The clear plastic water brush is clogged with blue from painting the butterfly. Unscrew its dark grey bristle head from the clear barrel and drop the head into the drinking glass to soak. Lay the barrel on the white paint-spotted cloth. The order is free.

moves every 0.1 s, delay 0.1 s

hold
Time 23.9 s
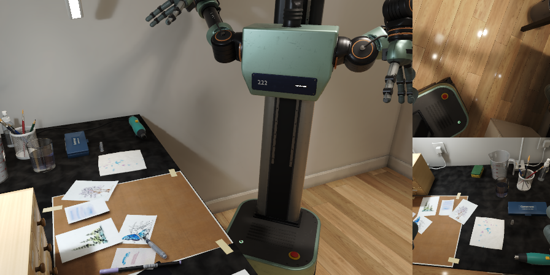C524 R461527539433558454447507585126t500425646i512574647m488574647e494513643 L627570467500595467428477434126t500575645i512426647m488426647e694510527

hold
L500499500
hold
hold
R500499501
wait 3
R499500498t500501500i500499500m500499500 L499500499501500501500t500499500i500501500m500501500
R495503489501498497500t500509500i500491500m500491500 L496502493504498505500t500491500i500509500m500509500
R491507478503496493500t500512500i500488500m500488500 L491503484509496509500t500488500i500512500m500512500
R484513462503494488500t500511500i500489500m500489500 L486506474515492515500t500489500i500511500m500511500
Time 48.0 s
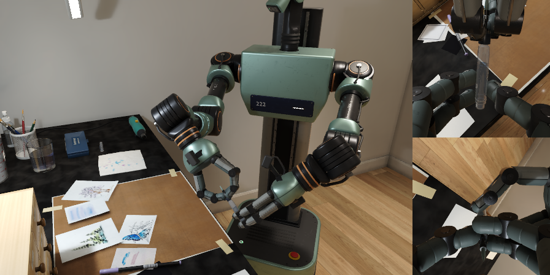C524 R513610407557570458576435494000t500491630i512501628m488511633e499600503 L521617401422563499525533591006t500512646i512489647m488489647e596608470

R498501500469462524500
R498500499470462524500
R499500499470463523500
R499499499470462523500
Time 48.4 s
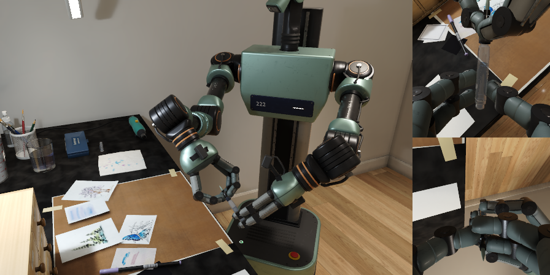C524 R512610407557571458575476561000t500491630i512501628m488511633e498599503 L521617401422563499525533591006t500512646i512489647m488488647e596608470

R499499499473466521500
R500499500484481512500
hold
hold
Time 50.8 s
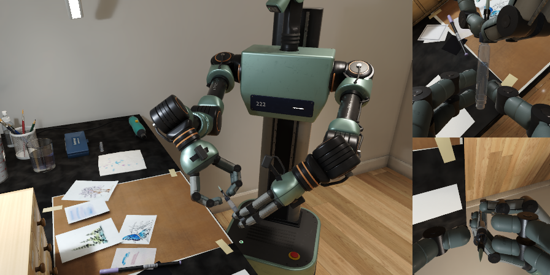C524 R512610407557570457581461543019t500481630i512517631m488517631e499600503 L521617401422563499525533591007t500512646i512489647m488488647e596608470

R503497502531539476500
R503497501532540476500
R503497500532540475500
R502497500531539476500
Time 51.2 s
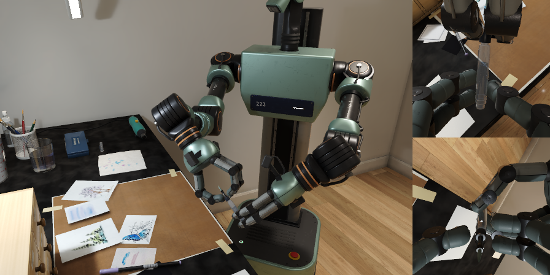C524 R513610407556571458564430469019t500481630i512517631m488517631e499600503 L521617401422563499525533591007t500512646i512489647m488488647e596608470

R501496499531539476500
R501496499532540475500
R501497499531540476500
R500498499531540476500
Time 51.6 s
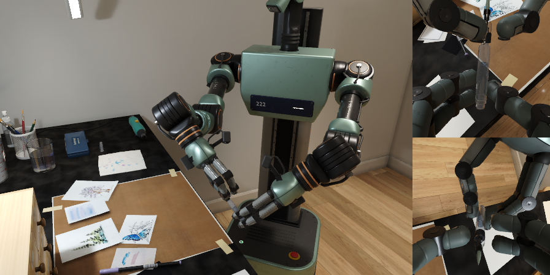C524 R514608407557571458506446416019t500481630i512517631m488517631e499598502 L521617401422563499525533591007t500512646i512489647m488488647e596608470

R500498499531539476500
R499498499532540475500
R498498499531540475500
R498500499531540476500
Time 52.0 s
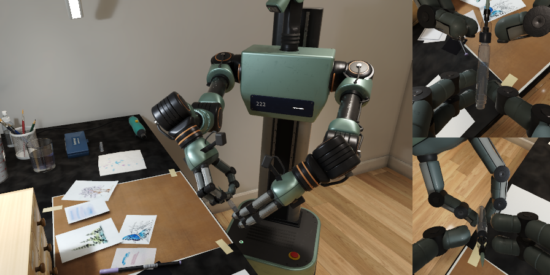C524 R514608406557571458443497418019t500481630i512517631m488517631e499596502 L521617401422563499525533591007t500512646i512489647m488488647e596608470

R498500499532540476500
R498500500532540476500
R498500501531540476500
R498500502531539476500
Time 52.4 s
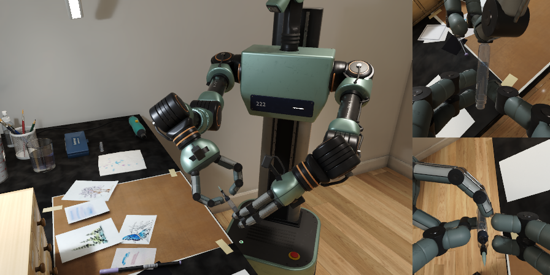C524 R513608405557571458418550474019t500481630i512517631m488517631e498595502 L521617401422563499525533591007t500512646i512489647m488488647e596608470

R498501502530538476500
R499500502522528483500 Lm500504499
R500500502510513493500
hold
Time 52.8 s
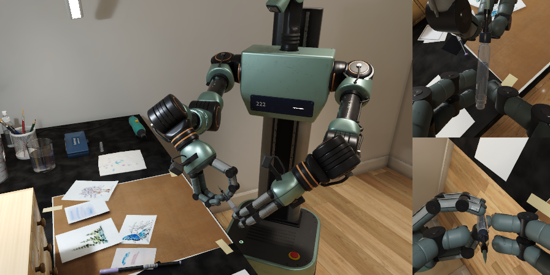C524 R512609405557570458441571538019t500481630i512517631m488517631e498595502 L521617401422563499525533591007t500512646i512489647m488488647e596608470

R501499501500500500500
hold
Rt500502500i500498500m500498500
R500499502t500506500i500495500m500495500
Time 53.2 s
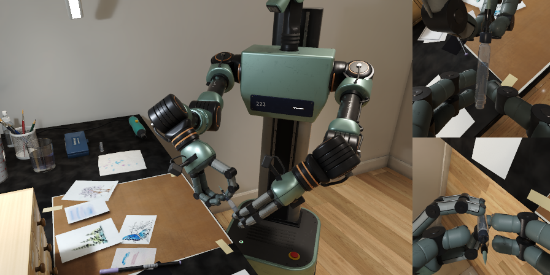C524 R512609405557571458443571542019t500481630i512517631m488517631e498595502 L521617401422563499525533591007t500512646i512488647m488488647e596608470

R501499503m500495500
Ri500495500m500495500
Rt500504500i500495500m500495500
Ri500495500m500495500
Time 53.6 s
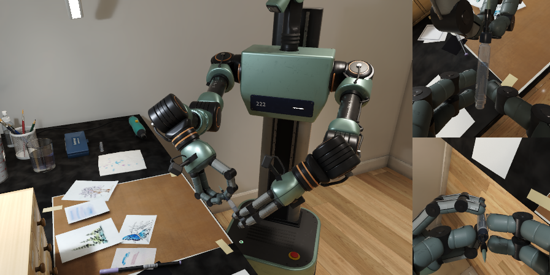C524 R512609405557571458443571541009t500487630i512512631m488513631e498596502 L521617401422563499525533591007t500512646i512488647m488488647e596608470

Rt500504500i500495500m500495500
Rt500499499i500495499m500500499
Rt500502497i500499498m500497498
Rt500505495i500497497m500495496
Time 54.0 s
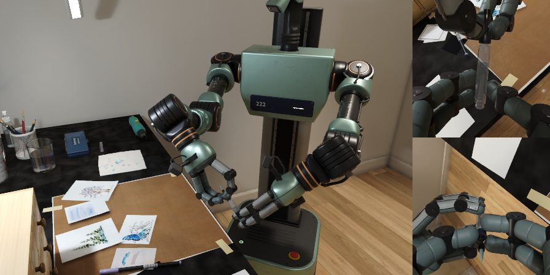C524 R512609405557571458443571541002t500489631i512507631m488510632e498596502 L521617401422563499525533591007t500512646i512488647m488488647e596608470

Rt500509494i500496496m500492495
R501498501491488507500t500508495m500492496
R502497501478472517500i500497499m500491496
R503497501470464522500i500498500
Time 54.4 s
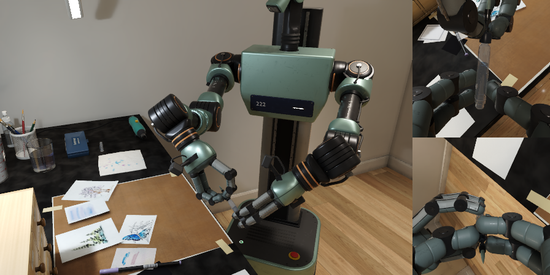C524 R512609405557571458437570533000t500490629i512503627m488511631e498595502 L521617401422563499525533591007t500512646i512488647m488488647e596608470

R503497502469461524500t500508495m500490495
R503497503469460524500
R503497503468460524500
R503498503468460524500
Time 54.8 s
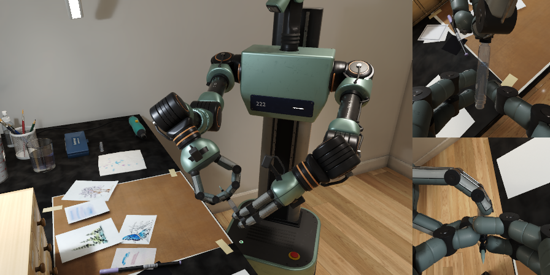C524 R513608405557571458418544464000t500490629i512502627m488511631e499595502 L521617401422563499525533591007t500512646i512488647m488488647e596608470

R502499503468461524500
R502499504468460525500
R502500504469460524500
R502500504469460524500t500508495i500499499m500489494
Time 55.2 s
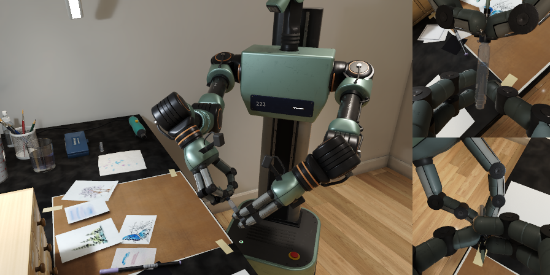C524 R514608406556571457450488414000t500490629i512501627m488511631e499597502 L521617401422563499525533591007t500512646i512488647m488488647e596608470

R501500504468460524500
R500501504468460524500
R499501504468460525500
R499501504468460525500
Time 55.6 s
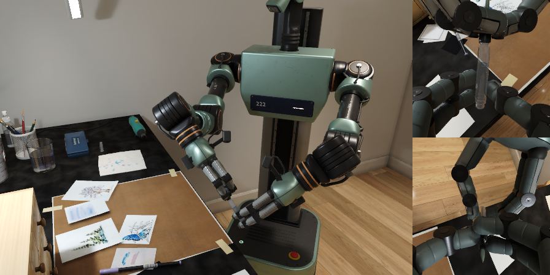C524 R514609407557570458515441421000t500490629i512501627m488511631e499599503 L521617401422563499525533591007t500512646i512488647m488488647e596608470

R499501503468460525500
R499501502469460524500
R498501502468460525500
R498501501469461524500
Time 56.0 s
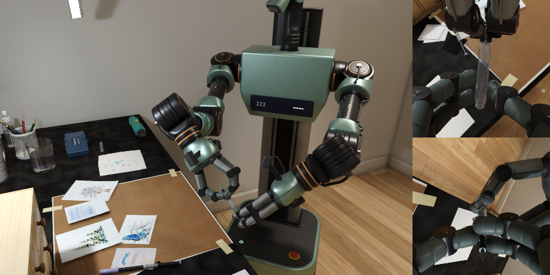C524 R513610408557570458570431480000t500490629i512501627m488511631e499600503 L521617401422563499525533591007t500512646i512489647m488488647e596608470

R498500500469461524500
R498500500469460524500
R498500500468460525500
R498499499468461524500
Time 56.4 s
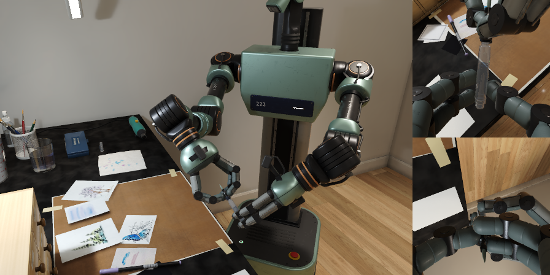C524 R512610408557570458579467552000t500490629i512501627m488511631e498600503 L521617401422563499525533591007t500512646i512489647m488488647e596608470

R499498499468461524500
R499498500478472518500
R499497502490488508500
R499497502
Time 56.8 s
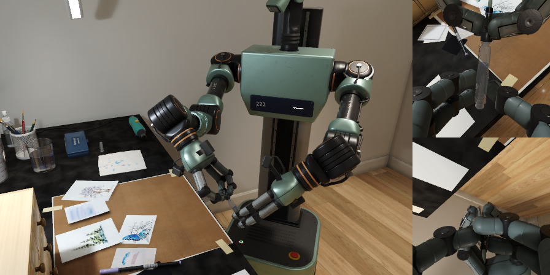C524 R511610407557571458543518588000t500490629i512501627m488511631e498598503 L521617401422563499525533591007t500512646i512489647m488488647e596608470

R499498502
Rt500508496i500499500m500488493
hold
Rt500507496
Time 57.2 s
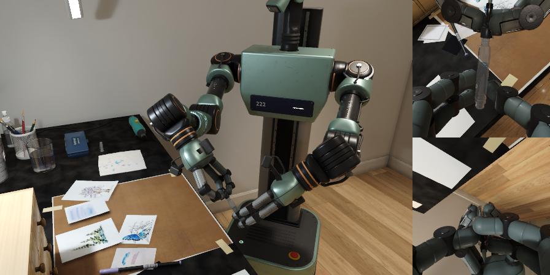C524 R511610407557570457541521589000t500490629i512501627m488511631e498599503 L521617401422563499525533591007t500512646i512489647m488488647e596608470

R497495504t500505497i500500501m500490494 Li500504499m500505498
R492490508t500504498i500502501m500491495 Lt500494498
R478483514504507500500t500503499
R461479520510518499500t500502499i500502501m500492496
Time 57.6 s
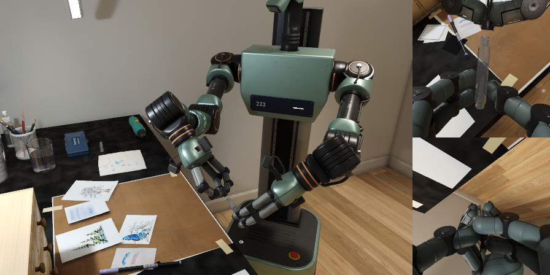C524 R509608408557570457541521589000t500490630i512502628m488511631e497599503 L521617401422563499525533591007t500512646i512488647m488488647e596608470

R449481523514530497500i500502501
R443488523517539495500m500493496
R443493522517545493500
R442495522515550491500i500501501m500494497
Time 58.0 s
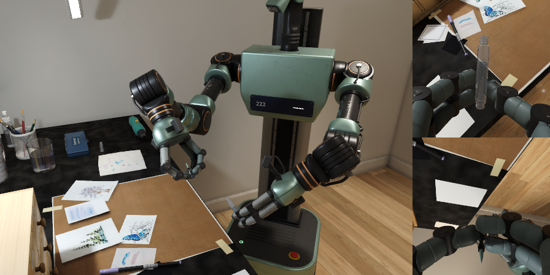C524 R488601417541577452574503567000t500489631i512504629m488510631e488600507 L521617401422563499525533591007t500512646i512488647m488488647e596608470

R444497523513552489500t500502499 L499499501506496500500t500495498
R445497524510552487500 L497499502515491500500
R445497525507553486500 L494498504525485499500m500504499
R446498526505554485500 L491499505535478497500
